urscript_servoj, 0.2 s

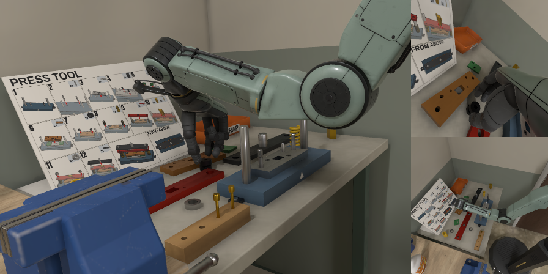R joints -55 25 82 -39 -106 82, 497 388 46, 0 0 -100, 79 -62 0, 38, tips 20 28 148, 31 85 150, 8 84 150, -13 48 79. Torso joints 688. Base. Camera -389 382 306, 97 0 -24, -2 -100 -8
servoj([-0.9682, 0.4408, 1.4297, -0.6733, -1.8464, 1.4326])
rq_move(172)
set_thumb([0.020, 0.028, 0.148])
set_index([0.031, 0.085, 0.150])
set_middle([0.008, 0.084, 0.150])
set_ring([-0.013, 0.048, 0.079])
set_torso([0.688])
set_base([0.000, 0.000, 0.0000])

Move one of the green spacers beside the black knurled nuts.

servoj([-0.9683, 0.4490, 1.4549, -0.6800, -1.8745, 1.4104])
set_thumb([0.020, 0.027, 0.148])
set_middle([0.008, 0.084, 0.149])
set_base([0.000, 0.000, -0.0003])
